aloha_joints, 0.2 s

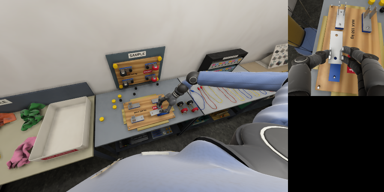R joints 65 71 -92 123 -50 4 129, 513 -258 129, -5 54 -84, 99 11 1, 29, tips 0 -26 176, 15 25 178, -15 25 178. Torso joints 857. Camera 128 -25 865, 60 -13 -79, -22 -98 0
[1.142, 1.242, -1.611, 2.154, -0.879, 0.069, 2.253, 0.19, 0.000, -0.026, 0.176, 0.015, 0.025, 0.178, -0.015, 0.025, 0.178, 0.857]

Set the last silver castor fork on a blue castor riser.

[1.119, 1.302, -1.612, 2.104, -0.854, 0.108, 2.184, 0.09, 0.000, -0.004, 0.167, 0.015, 0.007, 0.172, -0.015, 0.006, 0.172, 0.857]
